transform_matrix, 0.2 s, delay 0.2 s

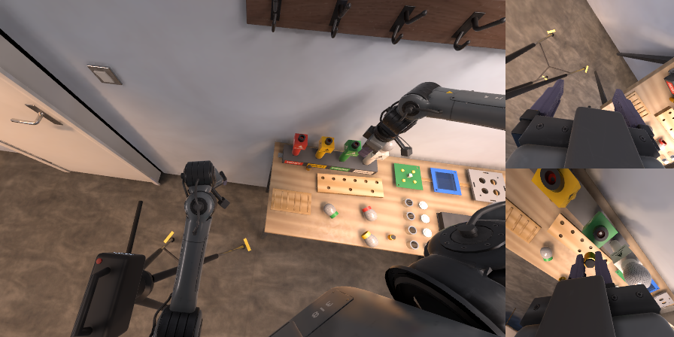R 286 -585 231, 0 0 -100, 30 -95 0, 21. L 462 -12 241, 12 0 -99, 0 -100 0, 94. Base. Camera 207 -30 967, 31 -19 -93, -53 -85 0
right matrix: 0.954 0.300 0.003 0.286 0.300 -0.954 0.000 -0.585 0.003 0.001 -1.000 0.231; gripper: 0.021
left matrix: 0.993 -0.001 0.121 0.462 -0.001 -1.000 -0.001 -0.012 0.121 0.001 -0.993 0.241; gripper: 0.094
base: 0.000 0.000 0.000

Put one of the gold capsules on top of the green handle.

right matrix: 0.954 0.299 0.002 0.328 0.299 -0.954 -0.001 -0.599 0.002 0.001 -1.000 0.240; gripper: 0.015
